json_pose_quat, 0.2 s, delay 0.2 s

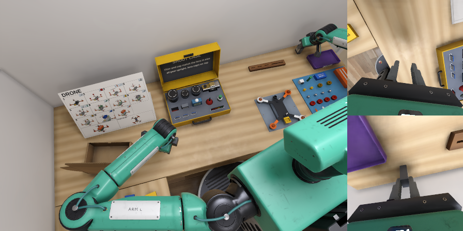R 561 -728 53, 38 -14 -91, 35 94 0, 19. L 398 268 152, 0 0 -100, 70 -71 0, 32. Base. Camera 121 317 1097, 39 -14 -91, -49 -87 -8
{"right": {"position": [0.561, -0.728, 0.053], "rotation": [0.206, 0.172, 0.963, -0.036], "gripper": 0.019}, "left": {"position": [0.398, 0.268, 0.152], "rotation": [0.002, -0.925, -0.381, -0.001], "gripper": 0.032}, "base": [0.000, 0.000, 0.000]}

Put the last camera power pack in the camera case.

{"right": {"position": [0.562, -0.705, 0.074], "rotation": [0.205, 0.165, 0.964, -0.035], "gripper": 0.000}, "left": {"rotation": [0.001, -0.925, -0.381, -0.001]}}
